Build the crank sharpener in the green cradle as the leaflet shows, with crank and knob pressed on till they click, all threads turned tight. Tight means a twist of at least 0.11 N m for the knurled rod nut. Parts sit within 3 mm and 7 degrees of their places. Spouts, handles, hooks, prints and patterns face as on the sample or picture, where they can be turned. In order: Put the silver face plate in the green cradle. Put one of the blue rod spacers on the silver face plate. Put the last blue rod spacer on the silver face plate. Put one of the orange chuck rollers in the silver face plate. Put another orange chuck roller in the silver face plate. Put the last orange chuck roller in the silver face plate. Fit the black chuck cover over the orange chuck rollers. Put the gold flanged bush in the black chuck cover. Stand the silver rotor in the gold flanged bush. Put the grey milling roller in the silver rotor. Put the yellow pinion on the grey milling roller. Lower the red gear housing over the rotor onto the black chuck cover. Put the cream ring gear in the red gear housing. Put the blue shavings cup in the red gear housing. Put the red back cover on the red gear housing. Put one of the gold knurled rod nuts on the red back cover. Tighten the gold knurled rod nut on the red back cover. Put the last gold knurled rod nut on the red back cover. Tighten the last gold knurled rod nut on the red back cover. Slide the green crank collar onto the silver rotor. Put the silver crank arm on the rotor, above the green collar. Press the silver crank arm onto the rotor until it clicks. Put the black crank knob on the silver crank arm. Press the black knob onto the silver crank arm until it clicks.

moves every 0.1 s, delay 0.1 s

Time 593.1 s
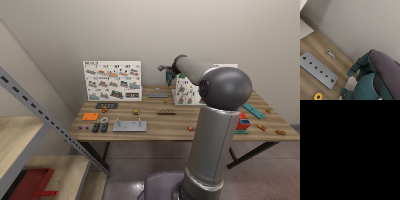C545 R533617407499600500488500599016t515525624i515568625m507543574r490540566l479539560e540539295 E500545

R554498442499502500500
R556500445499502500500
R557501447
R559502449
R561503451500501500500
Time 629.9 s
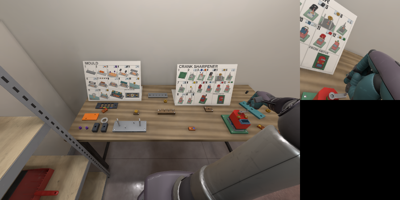C545 R637613354503594534535467588000t521544585i517553626m506544574r490540566l477538560e562535269 E500545

Rt495448524i500540496
hold
Rt499482498
Rt500493498l501501500
Rt500497499i500503499
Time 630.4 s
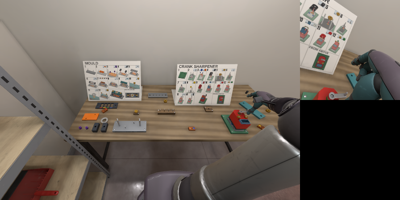C545 R637613354503594534535467588067t515491624i515603625m506544574r490540566l478538560e562535269 E500545

hold
hold
hold
B500499500
B500495500
B500486500
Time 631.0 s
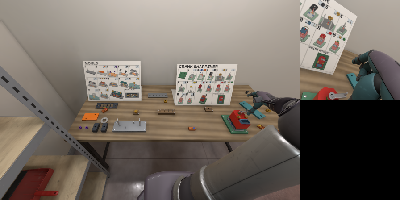C545 R637613354504594534535467588072t515488623i515605624m506544574r490540566l479539560e562535269 E500545

B500475500
B500464500
B500455500
B500447500
B500441500
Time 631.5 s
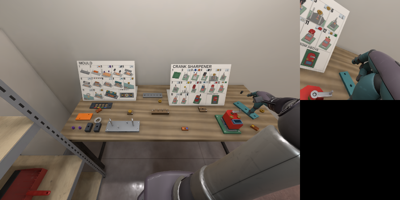C545 R637613354504594534535467588072t515488623i515605624m506544574r490540566l479539560e562535269 E500545

B499436500
B499432500
B500429501
B500428501
B500428500
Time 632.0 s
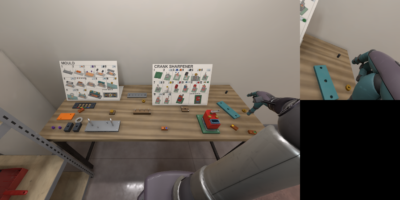C545 R637613354504594534535467588072t515488623i515605624m506544574r490540566l479539560e562535269 E500545

B500430500
B500434500
B500440500
B499447500
B500455500
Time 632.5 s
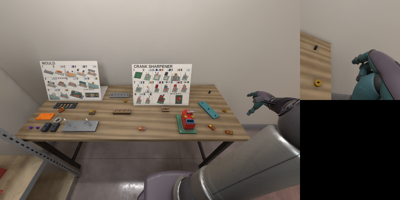C545 R637614354503594534535467588072t515488623i515605624m506544574r490540566l479539560e562535269 E500545

B500464500
B500473500
B500483500
hold
hold
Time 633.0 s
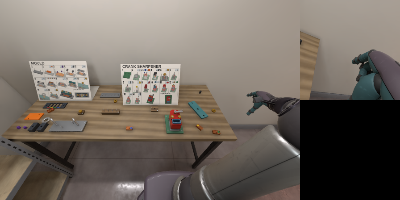C545 R636614354503594534535467588072t515488623i515605624m506544574r490540566l479539560e561535269 E500545

hold
hold
hold
hold
hold
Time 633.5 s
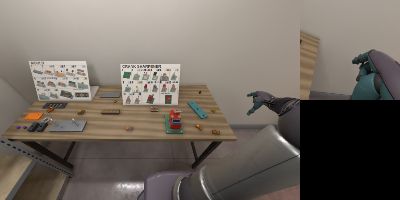C545 R637613354503594534535467588072t515488623i515605624m506544574r490540566l479539560e562535269 E500545

R499499501t500502501i500499501
R495500510498501500500t500517502i500489502
R491502523496502500500t500516501
R484506539493503501500t500512500i499486500
R480510551492504501500i499489500
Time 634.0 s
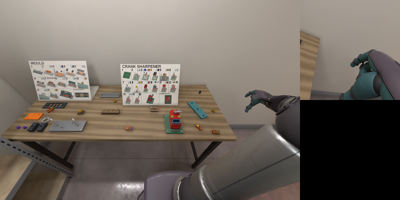C545 R635614358504595532536469588053t515501625i515595626m506544574r490540566l479539560e562535270 E500545

R476514559492504501500i500489500
R474516563492504500500t500502498i500488500
R473517565493504500500t500510500i500489500
R472518566493504501500t500512500i500488500
R472519565493504501500t500511500
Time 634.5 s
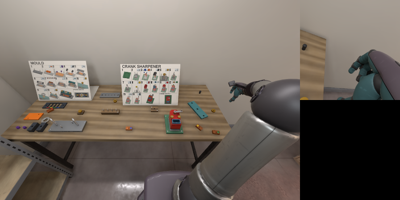C545 R627620381503598521541480589035t515510625i515576626m506544574r490540566l479539560e562538283 E500545

R471520565493504501500t500509500i500494500
R471521564493504501500t500509500i500496500
R471522563493504501500t500500499i500496500
R472524562493504501500t501504499i501491498m500500498r500500498l500500499
R472528560493504501500t500501500i500498500m499500500r500500499l500499500
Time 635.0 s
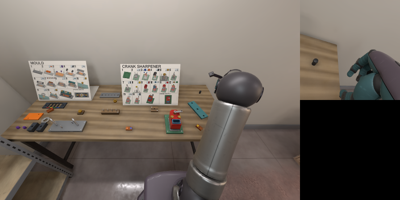C545 R616628406502599511546490588019t515521624i515567626m506544574r490540566l479539560e556548306 E500545

R474532554493504501500t500507500i500495499m500500499r500500499l500500499
R478536545493504501500t500503501i500504501m500500501r500500501l500500501
R485535531495503501500t500503499i500499499l501500500
R491531517496502500500t500501500i500504500l500500501
R496520507
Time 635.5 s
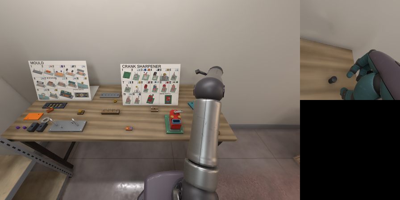C545 R608641424500600501550499587012t515527624i516564625m506544574r490540566l479539559e551565325 E500545

R499510502499501500500
hold
hold
hold
hold
R497507503
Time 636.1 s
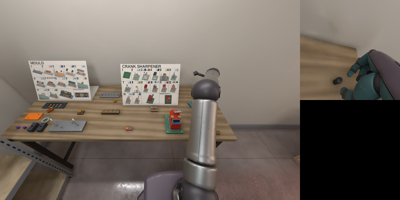C545 R607645425500600500551500586014t515527624i516567625m506544574r490540566l478539560e550569328 E500545

R495515507501500500500
R494521507
R496520505
R498513501
hold
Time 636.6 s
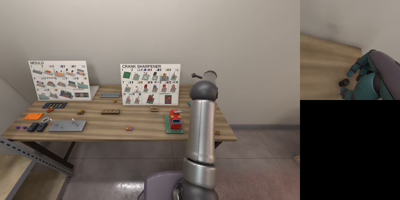C545 R606651427500600500551500586014t515527624i516567625m506544574r490540566l478539560e550572330 E500545

hold
R500500499
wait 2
Rt500505500i500497500
hold
Ri500497500
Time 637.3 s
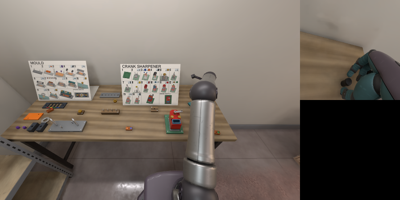C545 R606653427500600500551500586012t515528624i516567625m506544574r490540566l478539560e550572330 E500545

Rt500504500i500497500
Ri500497500
Rt500503500i500497500
Rt500504500i500496500
Rt500501500i500499500
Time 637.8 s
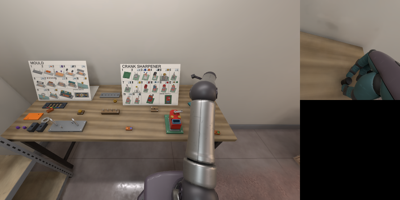C545 R606653427500600500551500586004t516534624i516562625m506544574r490540566l478539560e550572330 E500545

Rt500505498i500495498m500500499r500500499l501500499
Rt500509497i501491497m500500497r500500497l501500497
Rt500510497i501490497
Rt501510497m500500497r500500497l501500497
Rt501510497m500500497r500500497l501500497
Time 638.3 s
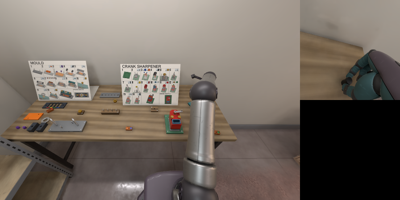C545 R606653427500600500551500586002t515535624i516561625m506544572r490540563l479539557e550572330 E500545

Ri502490497m500500497r500500497
Rm500500497r500500497l500500498
Rm500500497r500500497l500500498
hold
Rt501510497m500500497r500501498l500501498
R500492499
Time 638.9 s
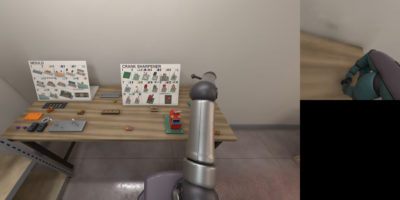C545 R606653427500600500551500586002t515535624i516560625m506544567r491540559l479539553e550572330 E500545

R500480499m500500497
R501462497m500501498r499501499l500501499
R501447493500499500500e496481488
R501436486e494474483
R500431479500500500500r500501499l500501499
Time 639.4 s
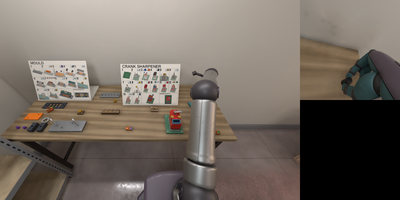C545 R606644427500600501551499586003t515535624i516560625m507545563r490541557l478541551e550569328 E500545

R499431470500502500500
R498433463
R496438455500503500500
R493444448
R489452442499503501500
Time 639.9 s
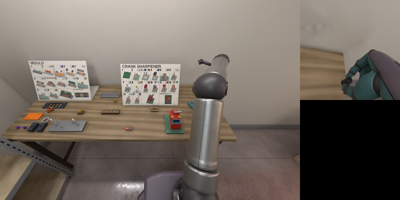C545 R606618416500600501552499585003t515535624i516560625m507545563r490542556l478542551e545555317 E500545

R486458437499503501500
R482465435499504501500
R479471432499504500500
R474478432499506500500
R470484432500508500500
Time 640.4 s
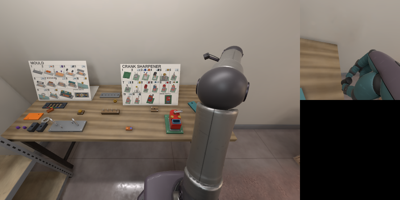C545 R600602393500600501556500583003t515535624i516560625m507545563r490542556l478542551e537539295 E500545

R464490434499511500500
R459495436499514500500
R454501441499517500500
R450506448499521500500
R449510458499524500500
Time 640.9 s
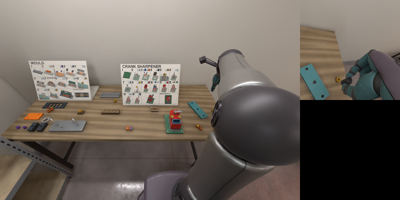C545 R585597368500600500568500574003t515535624i516560625m507545563r490542556l478542551e533530266 E500545

R449512469500526500500
R450514479500526499500
R452516486500527499500
R453519493500527499500
R455523499499527500500
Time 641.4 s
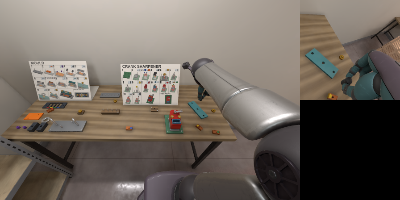C545 R565602356500600500588500548003t515535624i516560625m507545563r490542556l478542551e537530254 E500545

R458528503499526500500
R462534506499524500500
R471536506500520500500
R481535504500514500500
R490527501500508501500
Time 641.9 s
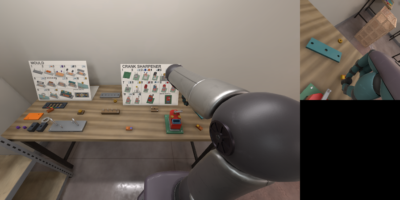C545 R549614356500600500599500515003t515535624i516560625m507545563r490542556l478542551e529531267 E500545

R497517500500504501500
Rt502510497i501491497r500501500
R501502499
hold
hold
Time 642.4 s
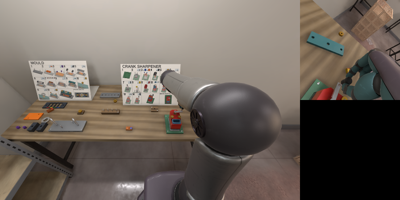C545 R547621357499600500600501508003t516535624i516560625m507545563r490543556l478542551e525532272 E500545

hold
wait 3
R500500499500498500500
R499501500499495500500
R499502500498494500500
R499502500
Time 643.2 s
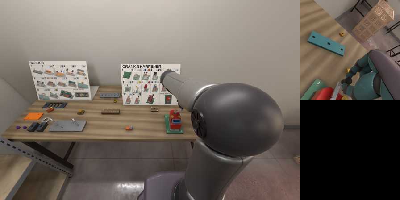C545 R547621357500600499599501511003t516535624i516560625m507545563r490543556l478542551e526532272 E500545

R500503499
R500504499500499500500
R500505499
R500505498
R501505497
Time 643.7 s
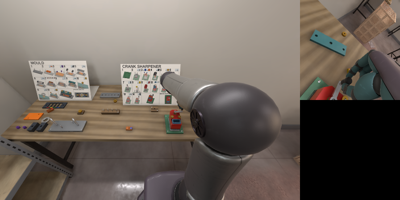C545 R546623357500600498599501514003t516535624i516560625m507545563r490543556l478542551e525532272 E500545

R501505496
R501505496
R501506496
hold
R501503497
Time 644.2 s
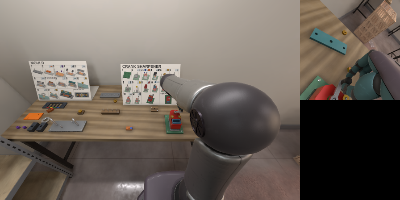C545 R546625356500600498599501514003t516535624i516560625m507545563r490543556l478542551e525532272 E500545

hold
hold
hold
hold
Rt500505499i501495499
Rt499500500i500499500
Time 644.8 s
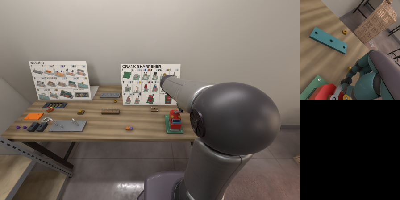C545 R546625356500600498599501514003t516535624i516560625m507545563r490543556l478542551e525532272 E500545

Rt500498500i500502500
Rt500496500i499504500
Ri500503500
Rt500497500m500500501
Rt500497500m500501503r500498503l500499501
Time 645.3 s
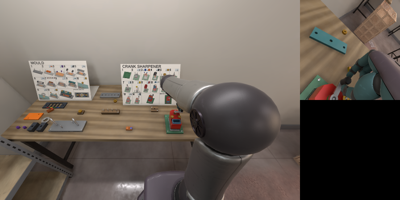C545 R546625356500600498599501514008t516531624i516564625m507545563r490543556l478542551e525532272 E500545

Rt499498500i499501500m500500506r500498506l501498505
Rt499498500m500499504r500499504l500498504
Rm500498507r500500502l501499506
Rm500498504r500500502
Rm500500505l501500504
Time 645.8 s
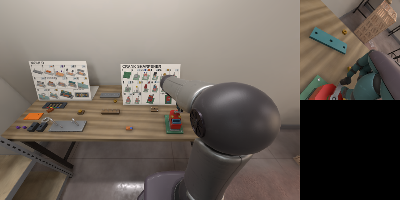C545 R546625356500600498599501514012t515528624i515566625m507544569r490541561l478540555e525532272 E500545

R500495499r500500502l500500502
R500486499r500500502
R500479499r500500502
R501476500r500500502
R501480499
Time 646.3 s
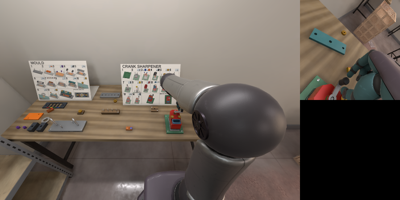C545 R546623356500600498599501514012t515528624i515566625m507544574r490541564l479539559e526532271 E500545

R501487499r500499501
hold
hold
hold
hold
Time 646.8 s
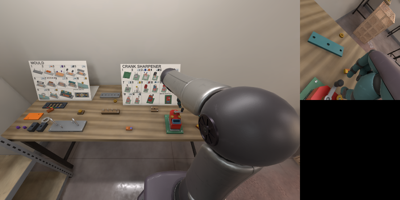C545 R546617356500600498599501514012t515528624i515566625m507544574r490540566l479539559e528531269 E500545

Rt504501500i500504501m499500501
Rt527513498i499523500m499502517r500499504l500500501
Rt546532485i501549492m497527545r498509534l499500516
Rt545549469i505562479m496578544r494550554l492521540
Rt521557457i510549476m495605508r493595532l482565536
Rt495547462i508525483m501579483r494594496l480579509
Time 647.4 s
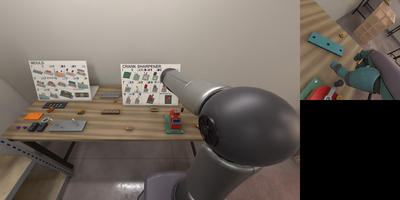C545 R546617356500600498599501514028t567566604i517624614m502595627r486566616l477548591e528531269 E500545

Rt490526478i507509492l487559485
Rt493509493i502499501m503506494l498520488
Rt499492506i496478517m500479514r500495504l500505496
Rt494478513i491445527m500431519r502451521l502486510
Rt482465512i493423519m501402486r506409501l510443511
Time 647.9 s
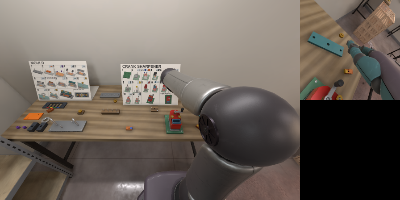C545 R546617356500600498599501514019t559597580i522626613m504637615r482637605l459619589e528531269 E500545

Rt470457501i498433505m502421457r507412462l517422482
Rt471464494m502464456r505450451l514441460
Rt480477494i501487497m501492479l510478465
Rt492492496i500496499m501498493
Rt497498498m500500495r500500494l501500495
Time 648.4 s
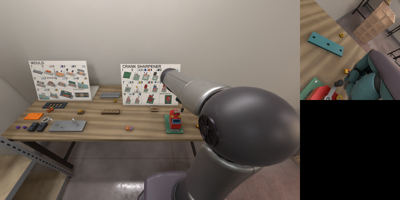C545 R546617356500600498599501514000t524547582i518550625m506544578r490540572l477538564e528531269 E500545

R500499499501501499500t498498498i500498499r500500495l500500496
R500497498502503498500t498498499
R499496497504506496500
R500496496506509493500i500498500
R500497496507510492500
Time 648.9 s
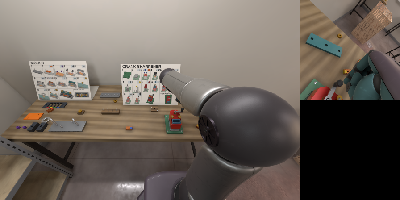C545 R546617355502600500599498510000t521544580i518547624m506544574r490540566l478538560e527531269 E500545

R501498497507511491500
R502501499506509493500i500501501
R502505499505507494500
R502508499
hold
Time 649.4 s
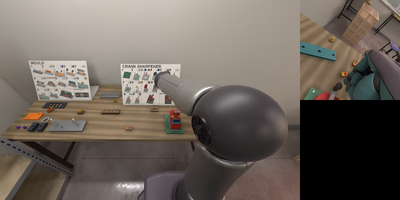C545 R547617355513599508599487497000t521544580i518547624m506544574r490540566l478538560e525532270 E500545

hold
hold
hold
R501504499
R500508499
R500510499
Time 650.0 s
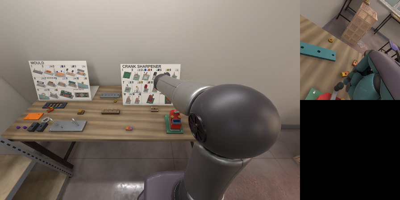C545 R547619355514599508599486496000t521544580i518546624m506544574r490540566l478538560e524532271 E500545

R499508499
R500506499
R500504499
R500504499
R500504499
